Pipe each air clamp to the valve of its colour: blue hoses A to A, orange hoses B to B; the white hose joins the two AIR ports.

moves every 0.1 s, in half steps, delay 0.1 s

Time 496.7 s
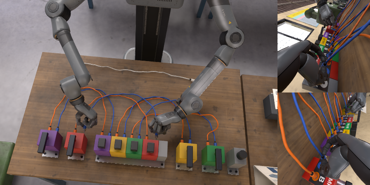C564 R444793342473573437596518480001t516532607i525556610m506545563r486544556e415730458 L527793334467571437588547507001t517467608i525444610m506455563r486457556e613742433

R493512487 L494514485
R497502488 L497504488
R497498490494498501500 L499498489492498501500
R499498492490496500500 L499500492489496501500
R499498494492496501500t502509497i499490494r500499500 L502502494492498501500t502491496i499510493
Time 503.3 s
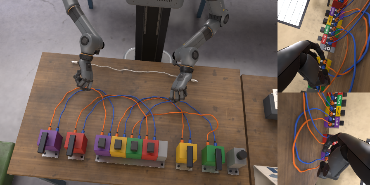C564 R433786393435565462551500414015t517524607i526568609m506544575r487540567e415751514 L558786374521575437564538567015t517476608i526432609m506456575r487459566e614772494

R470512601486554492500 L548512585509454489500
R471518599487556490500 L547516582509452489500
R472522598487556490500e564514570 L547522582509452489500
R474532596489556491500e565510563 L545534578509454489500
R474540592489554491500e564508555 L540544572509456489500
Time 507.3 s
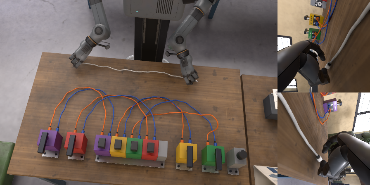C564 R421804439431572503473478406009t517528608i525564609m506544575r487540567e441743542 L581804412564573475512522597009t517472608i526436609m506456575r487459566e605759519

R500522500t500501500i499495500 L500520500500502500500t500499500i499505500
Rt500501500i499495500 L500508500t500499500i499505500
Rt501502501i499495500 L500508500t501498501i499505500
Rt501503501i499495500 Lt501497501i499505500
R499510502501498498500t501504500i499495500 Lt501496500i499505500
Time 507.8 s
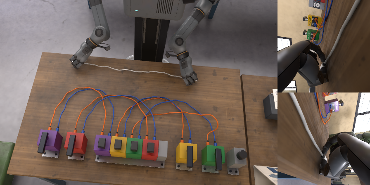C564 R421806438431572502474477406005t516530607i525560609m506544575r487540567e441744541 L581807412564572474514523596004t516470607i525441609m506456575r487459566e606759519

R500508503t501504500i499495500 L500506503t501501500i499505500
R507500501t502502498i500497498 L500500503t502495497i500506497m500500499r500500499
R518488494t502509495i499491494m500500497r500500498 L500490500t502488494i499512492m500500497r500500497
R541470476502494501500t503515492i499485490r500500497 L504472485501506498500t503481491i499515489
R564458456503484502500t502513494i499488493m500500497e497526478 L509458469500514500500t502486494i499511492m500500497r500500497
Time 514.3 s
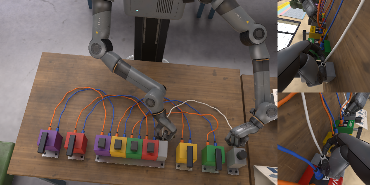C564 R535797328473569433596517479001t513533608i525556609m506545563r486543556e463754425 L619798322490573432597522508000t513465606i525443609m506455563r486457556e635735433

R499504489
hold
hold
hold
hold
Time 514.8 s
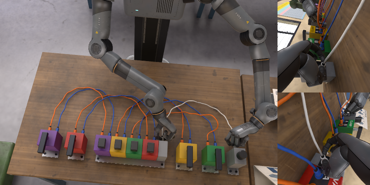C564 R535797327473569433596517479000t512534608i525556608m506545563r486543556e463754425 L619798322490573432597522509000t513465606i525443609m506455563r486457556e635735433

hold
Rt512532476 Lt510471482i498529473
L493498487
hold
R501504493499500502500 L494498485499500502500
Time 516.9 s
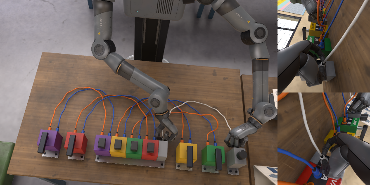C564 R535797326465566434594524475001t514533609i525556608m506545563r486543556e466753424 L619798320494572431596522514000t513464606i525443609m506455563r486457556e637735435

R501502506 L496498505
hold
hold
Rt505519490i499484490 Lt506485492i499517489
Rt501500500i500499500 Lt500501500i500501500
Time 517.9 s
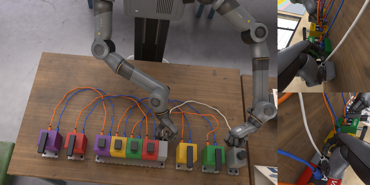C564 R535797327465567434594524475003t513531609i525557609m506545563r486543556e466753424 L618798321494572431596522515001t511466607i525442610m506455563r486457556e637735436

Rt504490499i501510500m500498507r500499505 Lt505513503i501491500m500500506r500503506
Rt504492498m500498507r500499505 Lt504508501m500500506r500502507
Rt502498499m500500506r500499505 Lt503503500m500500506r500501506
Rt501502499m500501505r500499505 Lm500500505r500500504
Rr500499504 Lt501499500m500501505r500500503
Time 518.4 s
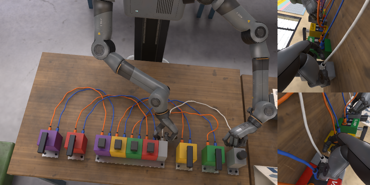C564 R535797327465567434594524475017t517521608i526568609m506543571r487541562e466753424 L618798321494572431596522514016t516477608i526432609m506456570r487460563e637735436

hold
R500498500t500501500r500500501 L500498500
R502492504r500500501 L500492503
R507482508 L501482508
R511466521 L502466524
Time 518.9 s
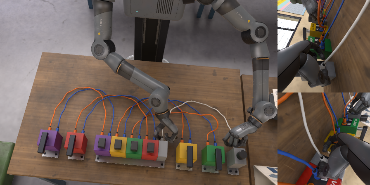C564 R535797327465567434594524475016t517524607i526568609m506544574r487540566e466753424 L618797321494572431596522514015t517476608i526432609m506457575r487460566e637734436

R515446542 L504444544
R515434562 L505432562
R509434576 L505432575
R505438582 L505438582
R501442584 L505444582
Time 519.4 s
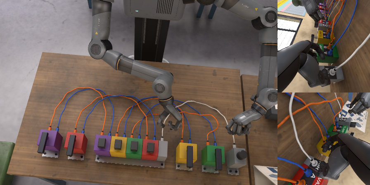C564 R539783340465566434594524475015t517524607i526568609m506544575r487540567e461754426 L620783334494572431596522515015t517476608i526432609m506457575r487460566e648722450

R497450576 L504452576
R497460563 L502462562
R495468555 L502470552
R497474546 L503476545502500501500
R497480536 L502482537
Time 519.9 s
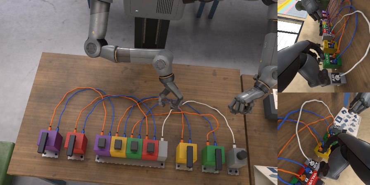C564 R538770359465566434594524475015t517524607i526568609m506544575r487540567e456757430 L621771353494572431596522515015t517476608i526432609m506457575r487460566e652703466

R498484526 L502488527
R500492513 L502494514
hold
hold
hold
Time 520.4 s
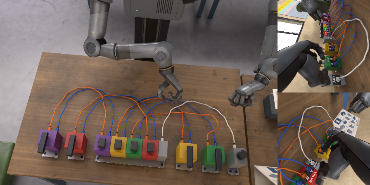C564 R538767365465567434594524475015t517524607i526568609m506544575r487540567e456758431 L621768359494572431596522515015t517476608i526432609m506457575r487460566e652700472

R483500502501500498500t500504500i500496500 L485502493500502503500t500496500i500504500
R465498506501500496500t500504499i499496499r500500499 L464504487501502506500t501496499i500504498m500500499
R439498506499500492500t500501500i500498500r500499500 L438504475501502508500t500499500i500502500m500499500
R421498507499500489500t500502499i500497499r500500499 L417508466501502511500t500499499i500503499
R410498508500500487500t500499501i500500501r500500501 L409510460500502513500t500501501i500500501
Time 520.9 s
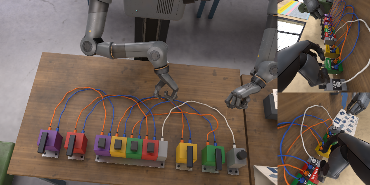C564 R534767365467567434594522475010t517527607i526565608m506544575r487540566e449759435 L617769357491573432596525514010t518473607i526435608m506457575r487460566e652701468

R406498510500500487500t500502499i500497499r500501500 L404514458499502514500t500498499i500503499
R407498512499500489500t500500501i500501501 L405518456499504514500t501491497i500508496m500500497r500500498
R409498510499500489500i500501500 L406520458501504516500t500499500i500499500m500501500r500500501
R410498508500500487500 L408524456501504516500r500500501
R407498509498502486500 L409530454501504516500t499504502m500500502
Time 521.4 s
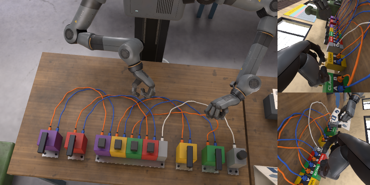C564 R507766368476570433596510475009t517528607i526564609m506544575r487541566e428759452 L589773344479571433592538511003t518468606i525441606m506456573r487460566e650718455

R407498509497502488500 L417540451500502513500
R409498510499500489500 L427548451500502510500
R430496509500500490500 L451546462499502507500
R455498506 L477536477500500503500
R479500501500500497500 L496520489
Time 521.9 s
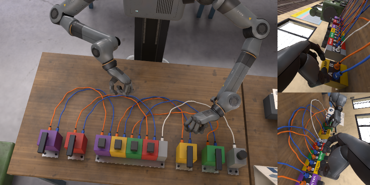C564 R484766371484572433597498475010t517528608i526565609m506544575r487541566e412750472 L567784332469568434587548509009t517472608i526435608m506456575r487460567e639736440

L501506498
R500500500
L500500500
hold
L500500500
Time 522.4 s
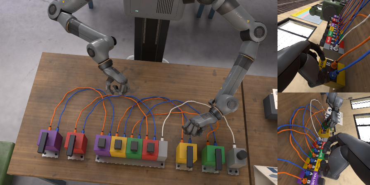C564 R481766371485572432597497475010t517528608i526565609m506544575r487541566e410749474 L567786330469568434587548509009t517472608i526435608m506456575r487460567e637738439

L502502501
L504506498
L505514494
L505526491
L504536488
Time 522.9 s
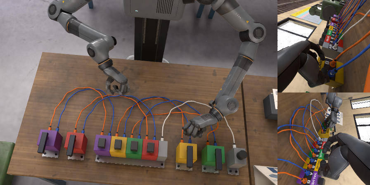C564 R481766371485572432597497475010t517528608i526565609m506544575r487541566e410749474 L568788330469568434587548509009t517472608i526435608m506456575r487460567e637738438

L500538490
L495534494
L494524498
L497512500
hold
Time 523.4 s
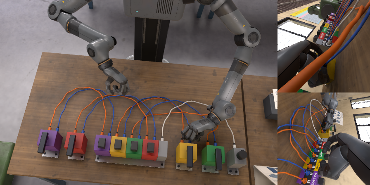C564 R481766371485572432597497475010t517528608i526565609m506544575r487541566e410749474 L567797328469568434587548509009t517472608i526435608m506456575r487460567e632743436

L500500500
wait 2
L501500498t500495500i500504500
L504498498
Li500504500
L501498498i500504500
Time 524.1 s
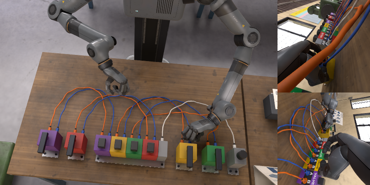C564 R481766371485572432597497475010t517528608i526565609m506544575r487541566e410749474 L568797328469568434587548509004t517468608i525439609m506456575r487460567e632744436

Li500504500
Lt500498500i500504500
Lt500502500i500500501
Lt501495497i500505497m500500498r500500498
L501502498t502489494i499510493m500500497r500500497
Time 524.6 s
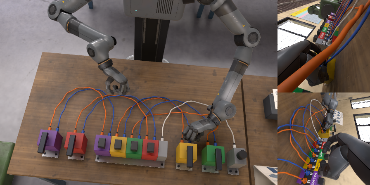C564 R481766371485572432597497475010t517528608i526565609m506544575r487541566e410749474 L568797327469568434587548509002t517468608i525442609m506456575r487460567e632743436

Lt502487494i499512492
L498498496m500500497r500500497
L496496495t502486494i499514492m500500497r500500497
L496496495t502485493i499515491m500500497r500500497
Lt502484492m500500497r500500497
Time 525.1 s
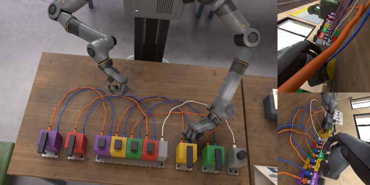C564 R482766371485572432597497475010t517528608i526565609m506544575r487541566e410749474 L567797327469568434587548509001t517467607i525442609m506456570r487459562e632743436

Li499515490m500500497r500500497
Lm500500497
Lt503480490i499518488m500500497r500499498
L498498493500496500500t505471482i498526479m500500497
L496498492500494500500t506469479i498527476r500499499
L497498485i498528475m500499498r500499499
L496500479
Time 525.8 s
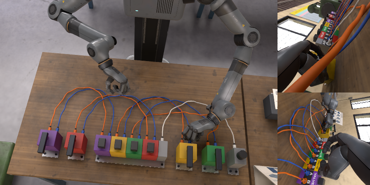C564 R482766371485572432597497475010t517528608i526565609m506544575r487541566e410749474 L567797327471569433587548511001t517466607i525442609m506456565r487459558e632744437

L498500480t507469478r500499499
Lt509469477i498528477
hold
Lt510468475i498527479
Lt507474483i498522485
L499500494t502490495i499508496
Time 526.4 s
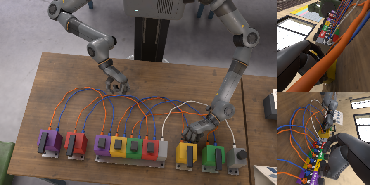C564 R481766371485572432597497475010t517528608i526565609m506544575r487541566e410749474 L567797326471569433587548512001t515466609i525443607m506455563r486457557e631744435

L500502497t500501500i500499500
L501502498i500498500
Lt500502500i500497500
L499502507500502500500t500503500i500497500
L501504516500506500500t501507499i501494500m500500502r500501502
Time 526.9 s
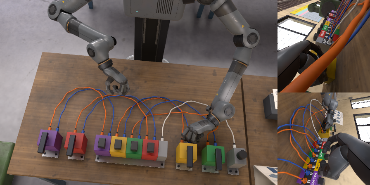C564 R481766371485572432597497475010t517528608i526565609m506544575r487541566e410749474 L567797326471568433587548511003t514468608i525442608m506455563r486457557e632744436

L503504512t502506499i500495501m500501505r500501505
Lt502503499m500500506r500502506
Lt502500500m500500506r500502506
Lt501498500m500500506r500501505
Lt501498500i500502500m500501505r500500504
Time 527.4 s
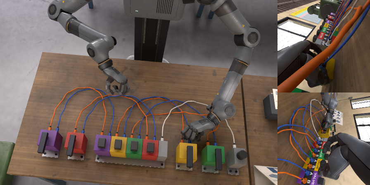C564 R481766371485572432597497475010t517528608i526565609m506544575r487541566e410749474 L567798328470569434587548509011t517473607i525436608m506455570r487460564e632744437

L498498496t501495500i500504500
L499498492r500500501
L499498492i499504500m500500501
Lt500498500i500504500
Lt500498500i500504500
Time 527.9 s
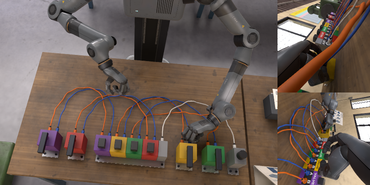C564 R481766371485572432597497475010t517528608i526565609m506544575r487541566e410749474 L567797327470569434587548509003t518468608i525441609m506456575r487460567e632744435

Lt500503500i500502500
Lt501496497i500505497m500500499r500500499
Lt501489495i499510494m500500497r500500497
Lt501487494i499512492
Lt501490496i499509494m500500497r500500497
L500498497t501489495i499512493m500500497r500500497
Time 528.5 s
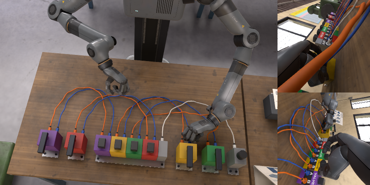C564 R481766371485572432597497475010t517528608i526565609m506544575r487541566e410749474 L567797327470569434587548509001t517467607i525443609m506456572r487460564e632744435

L499496494m500500497r500500497
Lt502487495i499513493m500500497r500500497
Lt502486494i499514492m500500497r500500497
L499498494t503484493i499515490m500500497
Lm500500497r500499498
Lt502488495i499512493
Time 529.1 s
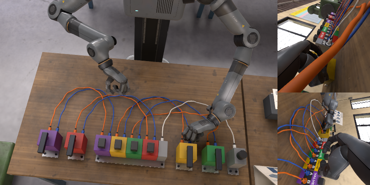C564 R481766371485572432597497475010t517528608i526565609m506544575r487541566e410749474 L567797327470569434587548509001t517467607i525443609m506456567r487460559e632744435

L500498497t501496499i500504498m500500501r500500501
L500498500t500501500i500499500
Lt500502500
L500500500t500503500i500498500
L501502506t500503500i500497500
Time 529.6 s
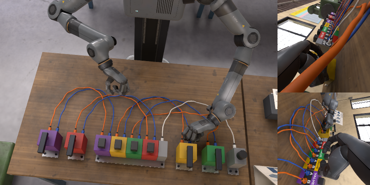C564 R481766371485572432597497475010t517528608i526565609m506544575r487541566e410749474 L567797327470569434587548509002t517468607i525443609m506456567r487459559e632743436

L503506510t500505500i501493500m500500502r500500501
L502504507t500503500m500500504r500501504
Lt500501501m500500505r500501505
L499500502m500500505r500500505
Lt500499500
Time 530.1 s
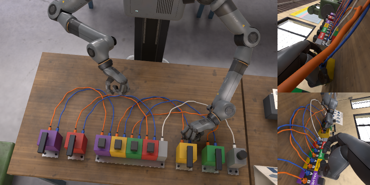C564 R481766371485572432597497475010t517528608i526565609m506544575r487541566e410749474 L567797328470568434587548509010t517472608i526435609m506456572r487460564e632744437

Lm500500502r500500502
Lm500500501r500500501
L500498497t500495500i499505500m500500501r500500501
L499496492
L497496490i499505500
Li499505500
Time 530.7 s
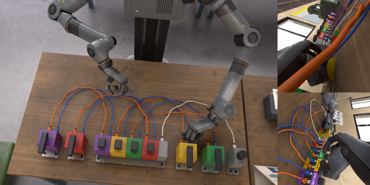C564 R481766371485572432597497475010t517528608i526565609m506544575r487541566e410749474 L567797327470568434587548509003t517468608i525440609m506456575r487460567e632744436

Lt500504500i499505500
Li499506500
Lt501498499i500503498
Lt501492497i500506495m500500497r500500497
Lt501487495i499510492
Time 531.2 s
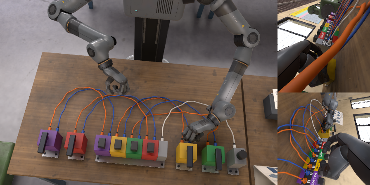C564 R481766371485572432597497475010t517528608i526565609m506544575r487541566e410749474 L567797327469568434587548509003t517470607i525445610m506456575r487460567e632744435

Lt501491496i499508494m500500497r500500497
L501500498t501494498i500506496m500500497r500500497
L499500494m500500497r500500497
L498498493i499507496m500500497r500500497
Lt501492497i499509495m500500497r500500497
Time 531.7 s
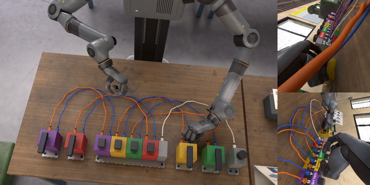C564 R481766371485572432597497475010t517528608i526565609m506544575r487541566e410749474 L567797327470569434587548509001t517468607i525444609m506456569r487460561e632744435

Lt501490496i499510494m500500497
Lt502488495i499511493m500500497r500499497
Lt502487494i499513492m500500497
L501500493t504478488i499520485m500499498r500499499
L502504491499504502500t505471481i498526477r500498499
L502504494m500499499
L502502504500502500500t506469480i498528475
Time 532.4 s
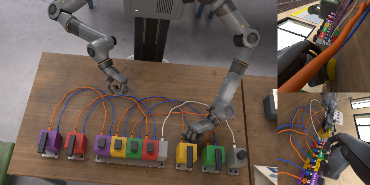C564 R481766371485572432597497475010t517528608i526565609m506544575r487541566e410749474 L567797327468568434587548508001t517467607i525444609m506455564r487458557e631744435

L501500508
L497494510t508472482i498523480
hold
hold
Lt511473482i499522480
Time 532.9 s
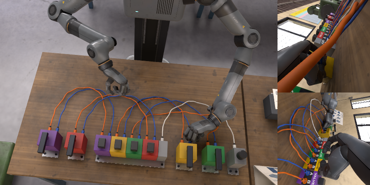C564 R482766370485572433597497475010t517528608i526565609m506544575r487541566e410749474 L568799328469569434587548509000t513457604i524455604m506455564r486457557e632744436

Lt512474481i499516486
Lt512474480i499513489
Lt512474479
L490488503t511477482i500509491m500500501
L493494502t507493494i500494502m500501505r500502504
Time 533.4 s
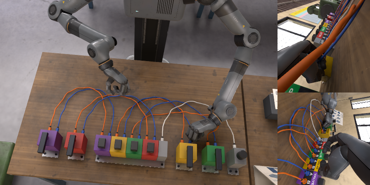C564 R482766370485572432597497475010t517528608i526565609m506544575r487541566e410749474 L569800328469569434587548509000t512454605i523464600m506455564r486457557e632744437

L493496502t504514502i502475508m500499507r500503507
Lt502522502i503468509m500501508r500501506
L496492502t502522503i503467509m500501507r500500506
Lt504516502i503470506r500500504
Li501490501
